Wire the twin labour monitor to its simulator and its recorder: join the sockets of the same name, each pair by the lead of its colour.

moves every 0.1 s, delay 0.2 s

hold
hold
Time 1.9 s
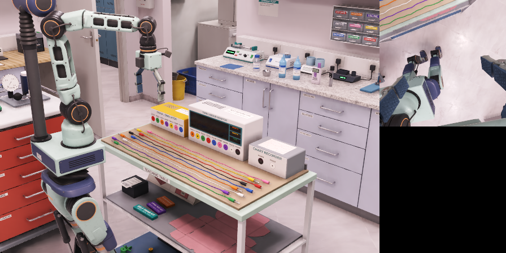C522 R460650697500600499562499422138e372579702

Re500501494
Re500502490
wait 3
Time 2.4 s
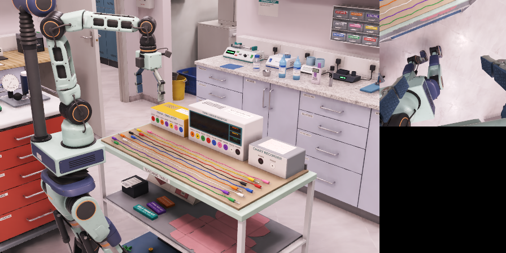C522 R460650697500600499562499422138e372579699

B502499501
B511495506
B525488513
B537481519
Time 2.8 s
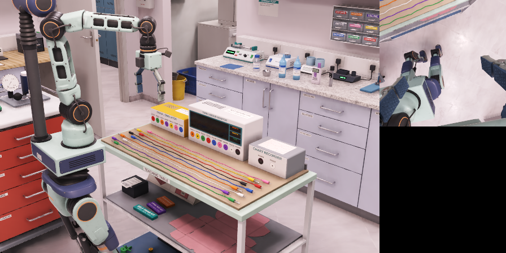C522 R461650698500600499563499422138e374579700

B543478522
B542479521
B532484516
B517492509
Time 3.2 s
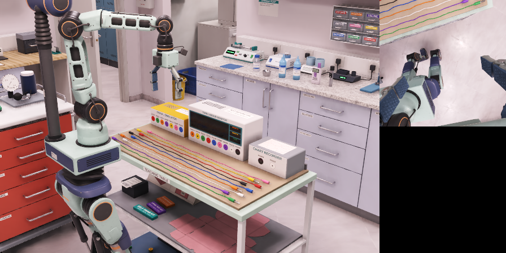C522 R481650707500600499567499426138e393579704

hold
hold
hold
hold
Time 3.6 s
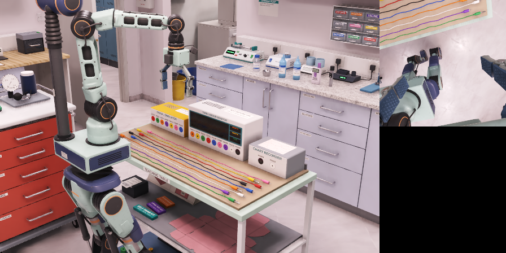C522 R486650710500600499569499427138e398579705

hold
hold
R497505509500500500460
R495511521500500500460
R491519536500500500460
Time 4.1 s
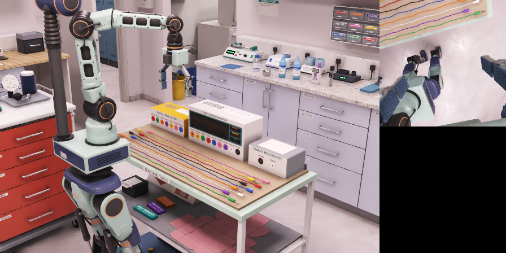C522 R485650710500600499568499427138e397579705

R488525547500499500460
R486528553501495499460
R486529555502490498460
R486530555503487498460
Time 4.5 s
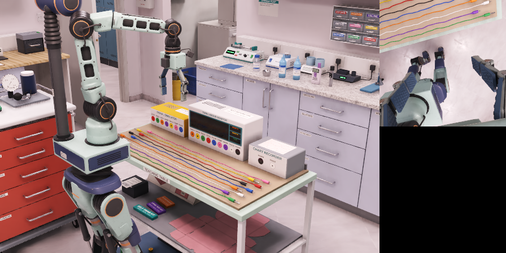C522 R481659727500600499570499428098e396580705

R486530556504484498460
R486530556504482498460
R486529556505481498500
R486530556505480498500
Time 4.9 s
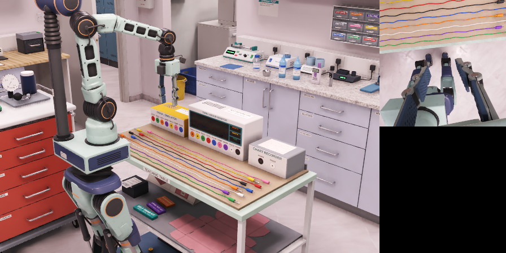C522 R475674754503600503585499447033e400579708

R486529556505479498500
R486529557506478499500
R486530557507478499500
R486530557507478499500
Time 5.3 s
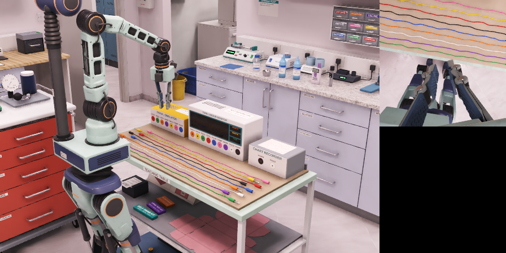C522 R469685776504599509596499471022e407578718

R486529557506477500500
R486529557506477500500
R487529557507477500500
R486529557507477501500
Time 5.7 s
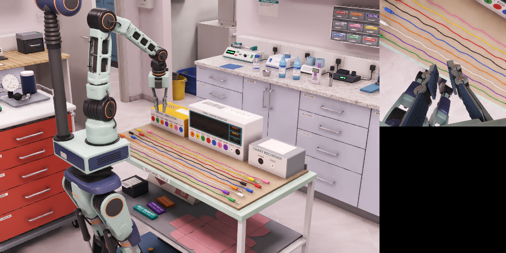C522 R463698800499598517600500504022e415580736

R487529557506478501500
R487530558506479501500
R487530558505480502500
R487529557505481502500
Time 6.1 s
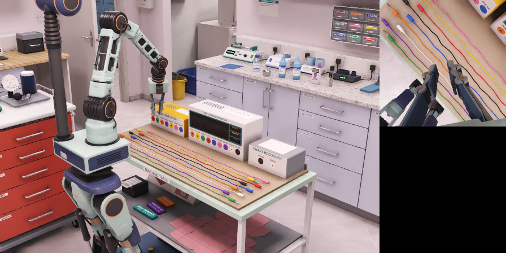C522 R456711824491597523593500536022e424588756

R487529556505483502500
R486530556505484502500e516536542
R487531557504486502500
R488533555503491501500
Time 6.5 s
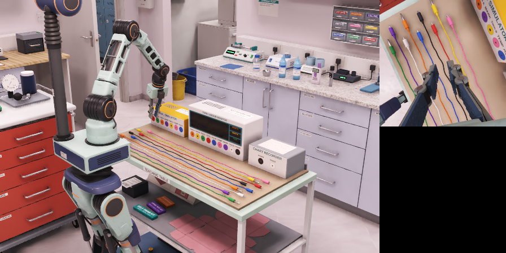C522 R450724848481595524580501559022e432602774

R489535550502496500500
R491534540
R494532530
R498525519
